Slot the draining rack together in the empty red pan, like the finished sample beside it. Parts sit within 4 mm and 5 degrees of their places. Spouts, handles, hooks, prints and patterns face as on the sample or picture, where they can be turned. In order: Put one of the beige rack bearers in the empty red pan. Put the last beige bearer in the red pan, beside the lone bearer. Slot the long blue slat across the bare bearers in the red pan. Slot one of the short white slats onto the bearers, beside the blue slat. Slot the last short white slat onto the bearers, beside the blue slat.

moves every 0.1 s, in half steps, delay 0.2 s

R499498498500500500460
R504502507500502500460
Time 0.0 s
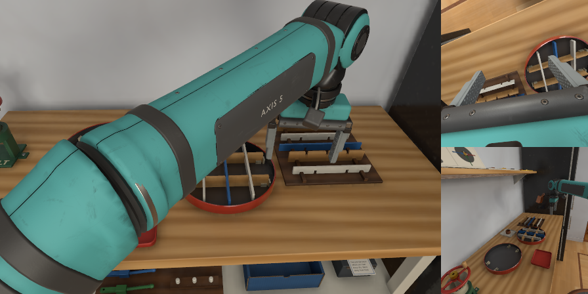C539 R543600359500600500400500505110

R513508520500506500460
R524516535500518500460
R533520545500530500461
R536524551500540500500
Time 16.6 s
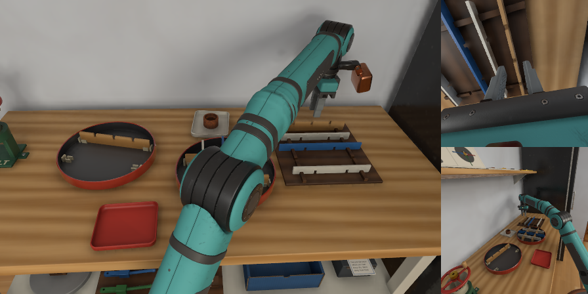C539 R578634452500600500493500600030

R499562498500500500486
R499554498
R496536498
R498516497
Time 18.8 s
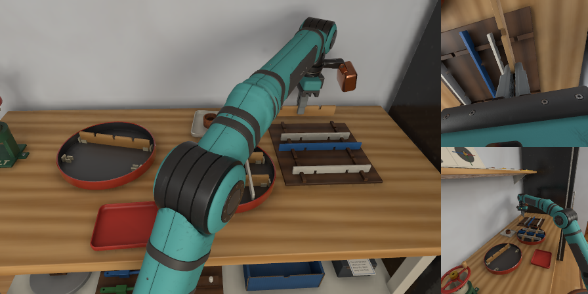C539 R563631448500600500494500600005

R371498460499506503500
R371496460501504502500
R371496460501506502500
R371496460499506503500
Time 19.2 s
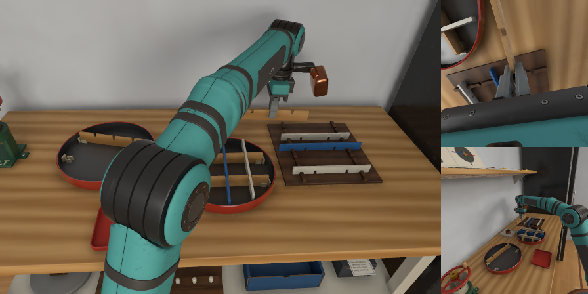C539 R540631441498600500498500600005

R371496460499506503500
R373496461499504503500
R371496460499504503500
R371496460499506503500
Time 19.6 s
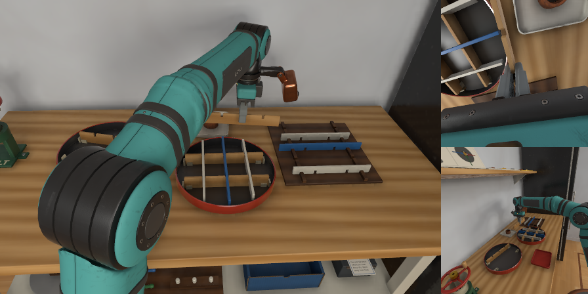C539 R517631434497600500501500600005

R371496460501506502500
R373496461501506502500
R371496460499506503500
R371496460499506503500
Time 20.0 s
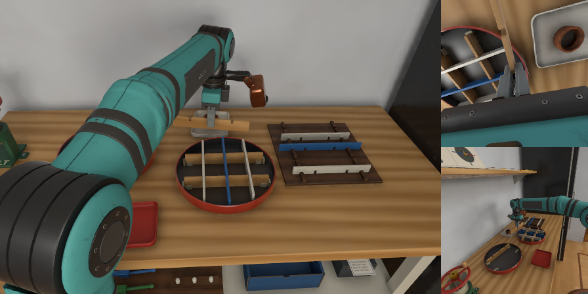C539 R495631427497600500505500600005

R371496460499504503500
R374498460500504504500
R374496460500504504500
R374498460499506503500
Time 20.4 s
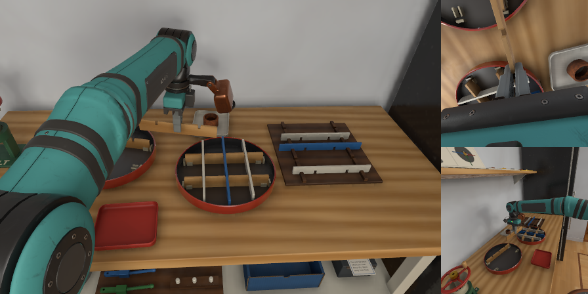C539 R472630420496600500508500600005

R371496460499506503500
R373498461499506503500
R374498460
R377500461501504502500
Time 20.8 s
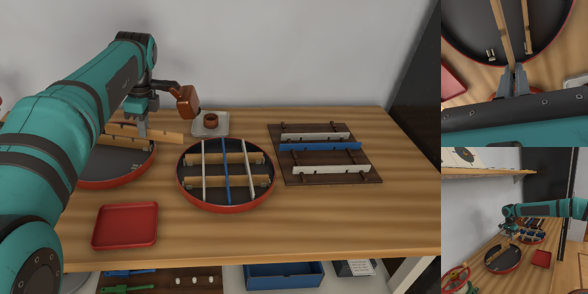C539 R449631413494600501512500599005

R386506465501504502500
R403514468
R434522480499502503500
R462526488
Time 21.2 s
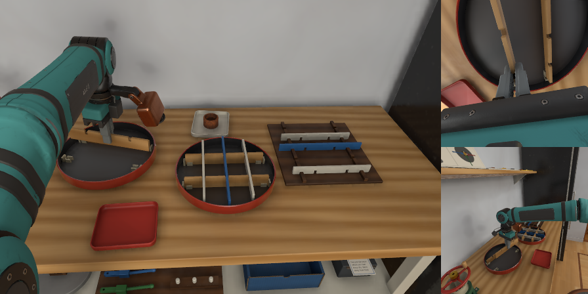C539 R428631407494600501515499599005

R485518495
hold
hold
hold
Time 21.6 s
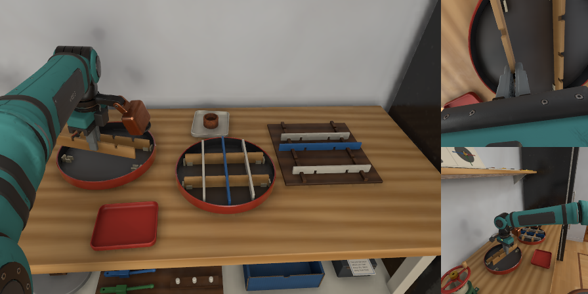C539 R421636405493600501515500599005

hold
hold
R504498500
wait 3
R502508496
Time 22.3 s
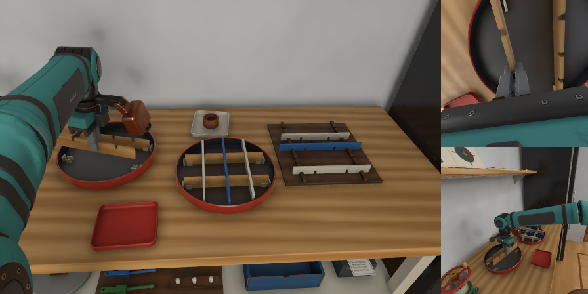C539 R421636405493600501515500599005

R502518496
R502528496
R501530497
R503528498
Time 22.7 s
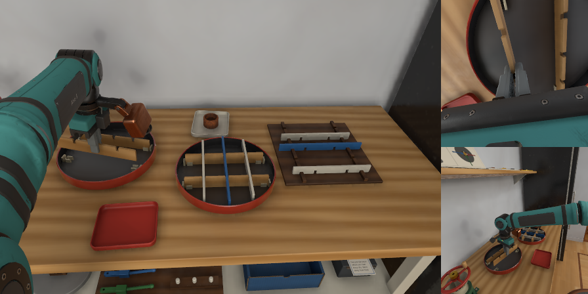C539 R422638405493600501515500599005

R503526498
R505522497
R505518497
R505512497501500497500
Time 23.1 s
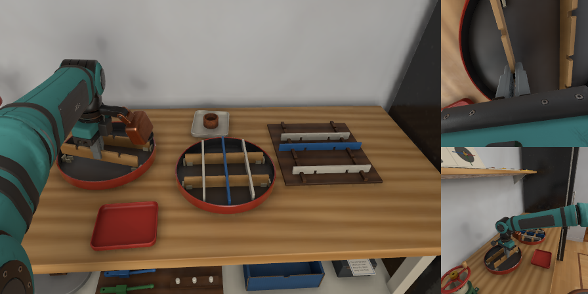C539 R422644405493600501515500599005

R503510498500500496500
R502510499500500493500
R499510498499500491500
R499510498
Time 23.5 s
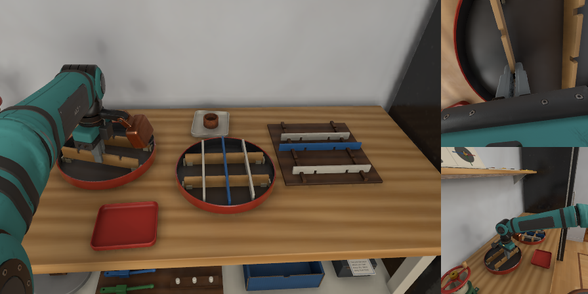C539 R422646405495600501515500599005

R499508498499500494500
hold
hold
hold
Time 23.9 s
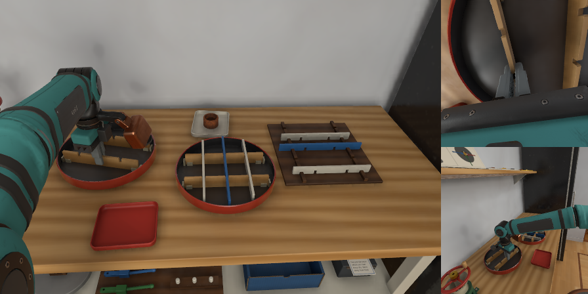C539 R422648405500600500515500599006

R501500497500500500525
hold
hold
hold
R502488499
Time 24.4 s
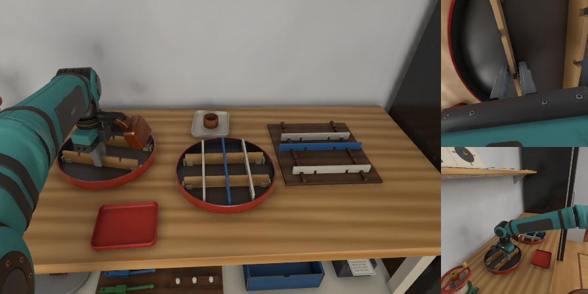C539 R422648405500600500515500599028

R502470499
R510444501
R526420500
R555420506
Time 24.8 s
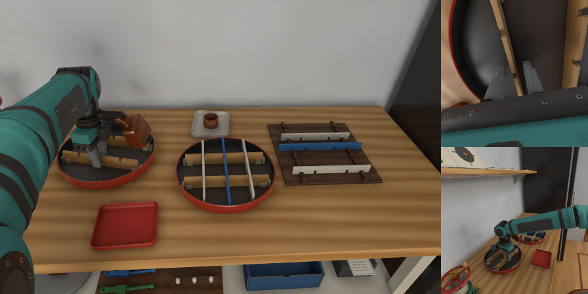C539 R422647405500600500515500599030

R591442510500498500500
R617470514500496500500
R631488518500494500500
R633498517500494500500
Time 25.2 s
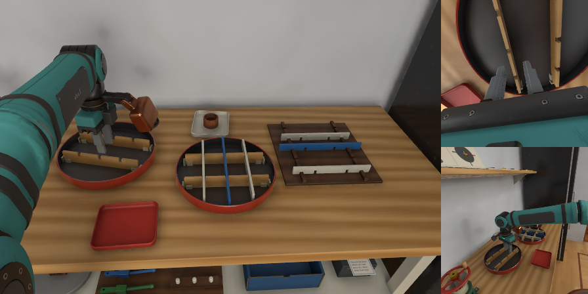C539 R430634406500600500515500599030

R634502518501494497500
R635502517501494497500
R635502517501494497500
R634502516502494499500
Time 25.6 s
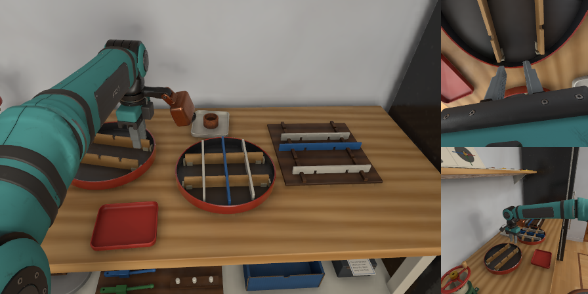C539 R453633409499600500511500599030

R633502517502494499500
R633502517499494498500
R634502518499494498500
R634502518
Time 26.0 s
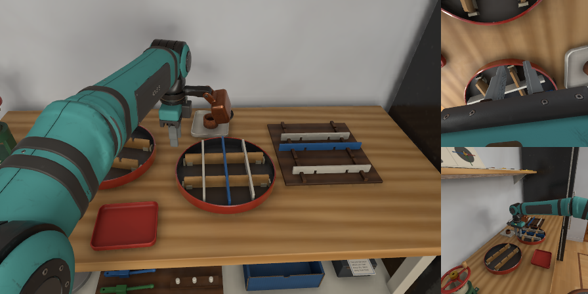C539 R477634413499600500507500600030

R634504518502494499500
R633502517502494499500
R633502517501494497500
R633500517501494497500
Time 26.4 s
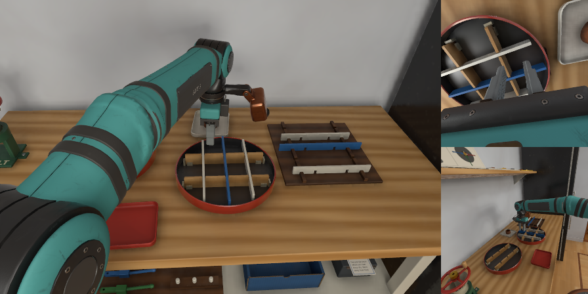C539 R501634416499600500504500600030

R634502518501494497500
R631502518
R631502518499494498500
R630502516500494500500
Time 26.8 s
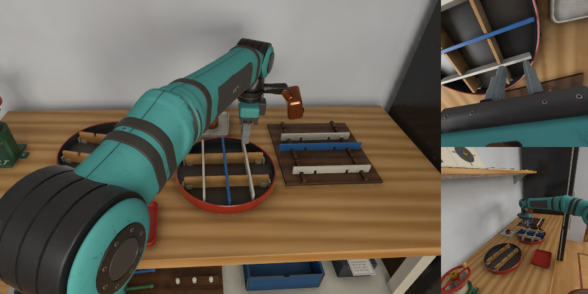C539 R525635419499600500500500600030

R631502518500494500500
R631500518502494499500
R631500518501494497500
R624500515
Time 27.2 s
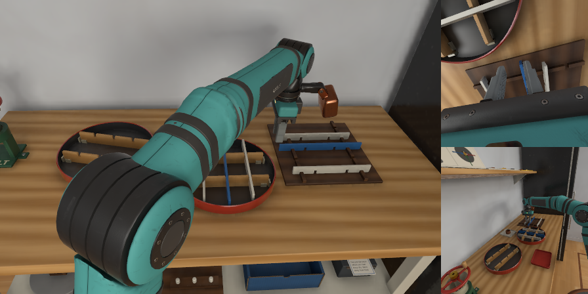C539 R549636423499600500496500600030

R612502513499496498500
R589500511
R564498508
R538496505502500499500
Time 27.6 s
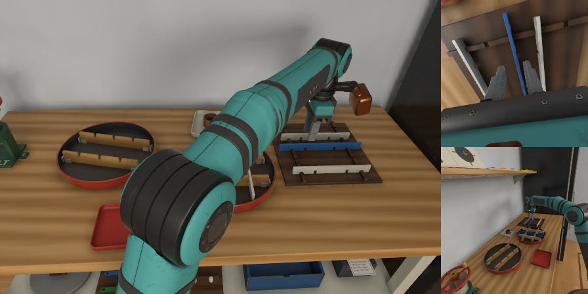C539 R571637426499600500493500600030

hold
hold
R499498498
hold
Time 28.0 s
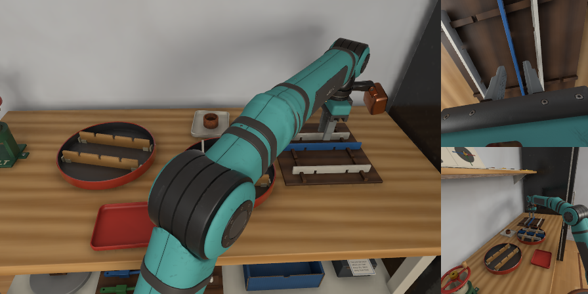C539 R581637427500600500493500600030

hold
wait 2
R494494499
hold
hold
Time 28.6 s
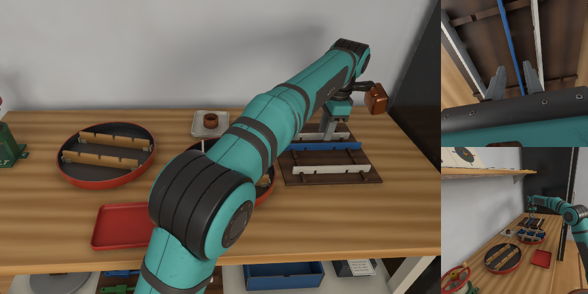C539 R581637427500600500493500600030

hold
hold
R498514497
R498532497
R498552497
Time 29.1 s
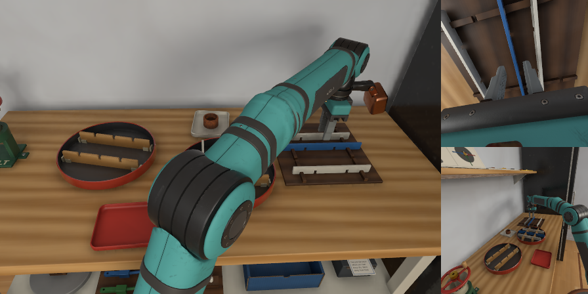C539 R580637427500600500493500600030

R497556499500500500486
R497548499
R497532499
R498516497
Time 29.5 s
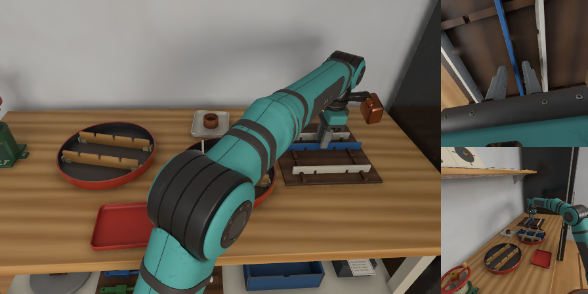C539 R580646427500600500493500600017

hold
hold
R499496498500500500484
hold
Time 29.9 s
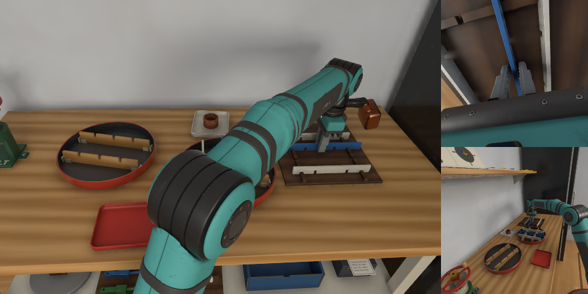C539 R580649427500600500493500600016

hold
hold
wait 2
R497480499
R496462498
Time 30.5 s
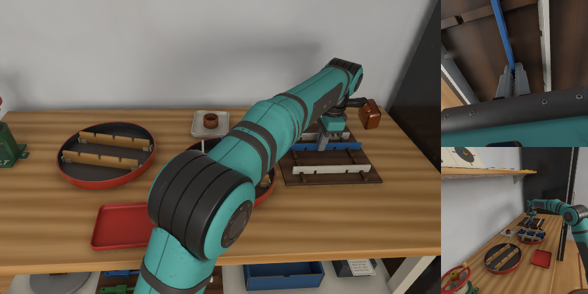C539 R580649427500600500493500600005

R487434498
R474418495502498499500
R437424494502492499500
R402446490500486500500
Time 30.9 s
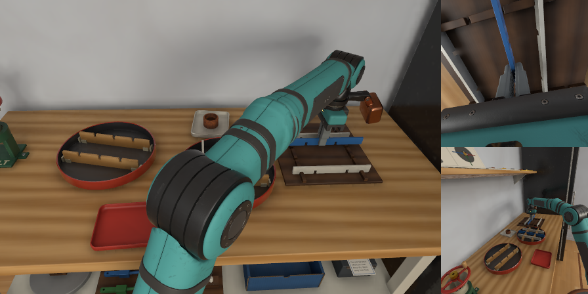C539 R579642427499600500493500600005

R374472491500476500500
R366486489500470500500
R363494488500464500500
R365496487500464500500
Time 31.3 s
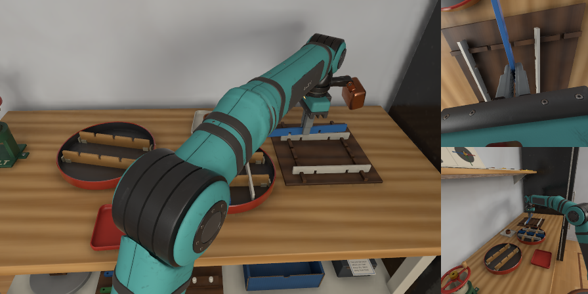C539 R562634426500600500482500598005

R364498490500464500500
R364496490501464502500
R363496488499464503500
R365496487499464503500
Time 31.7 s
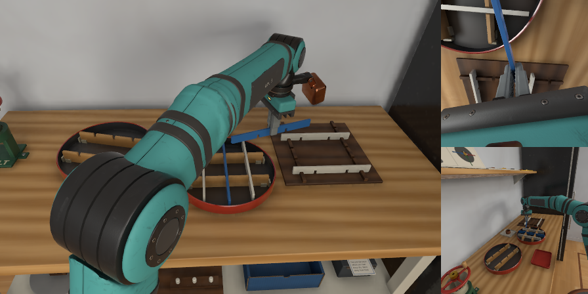C539 R539634424501600500461500592005

R365496487500464500500
R363496488500464500500
R363498488500464500500
R363498488501466502500
